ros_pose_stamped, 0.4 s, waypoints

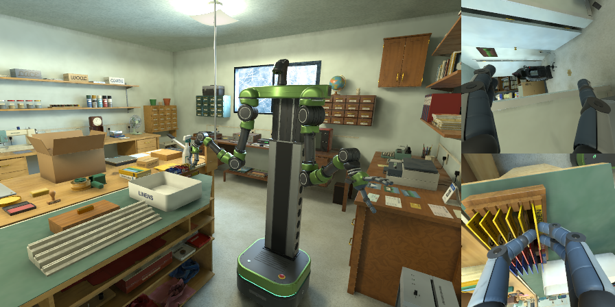R 222 -639 87, 27 8 -96, -3 100 8, 2, tips 0 -11 145, 12 8 147, -12 9 147. L 368 637 196, 55 78 -31, -18 -25 -95, 126, tips 0 75 145, 12 -74 147, -12 -74 147. Base. Camera 1508 704 587, -78 -59 -22, -60 80 1
right_pose: {position: {x: 0.2217, y: -0.6393, z: 0.0872}, orientation: {x: -0.011, y: 0.990, z: 0.041, w: 0.137}}
right_gripper: {position: 0.0015}
right_thumb: {thumb_x: 0.0000, thumb_y: -0.0106, thumb_z: 0.1453}
right_index: {index_x: 0.0115, index_y: 0.0075, index_z: 0.1469}
right_middle: {middle_x: -0.0115, middle_y: 0.0087, middle_z: 0.1466}
left_pose: {position: {x: 0.3681, y: 0.6366, z: 0.1964}, orientation: {x: -0.772, y: 0.243, z: -0.177, w: 0.560}}
left_gripper: {position: 0.1261}
left_thumb: {thumb_x: 0.0000, thumb_y: 0.0752, thumb_z: 0.1454}
left_index: {index_x: 0.0115, index_y: -0.0741, index_z: 0.1465}
left_middle: {middle_x: -0.0115, middle_y: -0.0741, middle_z: 0.1465}
base: {forward: 0.0000, left: 0.0000, turn_left: 0.000}

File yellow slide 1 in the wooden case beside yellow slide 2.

right_pose: {position: {x: 0.2410, y: -0.6349, z: 0.1246}, orientation: {x: -0.011, y: 0.989, z: 0.040, w: 0.139}}
right_gripper: {position: 0.0194}
right_thumb: {thumb_x: 0.0000, thumb_y: -0.0213, thumb_z: 0.1453}
right_index: {index_x: 0.0115, index_y: 0.0198, index_z: 0.1469}
right_middle: {middle_x: -0.0115, middle_y: 0.0199, middle_z: 0.1466}
left_pose: {position: {x: 0.3680, y: 0.6365, z: 0.1965}, orientation: {x: -0.772, y: 0.243, z: -0.177, w: 0.561}}
